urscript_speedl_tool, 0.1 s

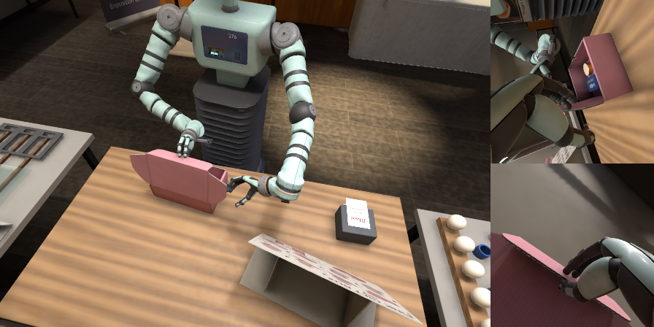R -189 708 589, -3 21 -98, -7 -98 -21, 13, tips 13 31 103, 17 52 105, 1 61 107. L -9 735 446, -69 64 -33, 43 0 -90, 46, tips 13 -10 105, 18 -69 105, 3 -68 105. Base. Camera 1689, 3 78 62, 100 -4 0

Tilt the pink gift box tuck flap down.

speedl(in_tool([0.000, -0.013, 0.009, 0.00, 0.00, 0.00]), a=5) # right
rq_move(128) # right
set_thumb([-0.008, -0.105, 0.011]) # right
set_index([0.003, 0.082, -0.002]) # right
set_middle([-0.002, 0.072, 0.003]) # right
speedl(in_tool([0.002, 0.004, 0.003, 0.00, 0.00, 0.00]), a=5) # left
rq_move(109) # left
set_thumb([0.000, 0.000, 0.000]) # left
set_index([0.000, 0.000, 0.000]) # left
set_middle([0.000, 0.000, 0.000]) # left
set_base([0.000, 0.000, 0.00])
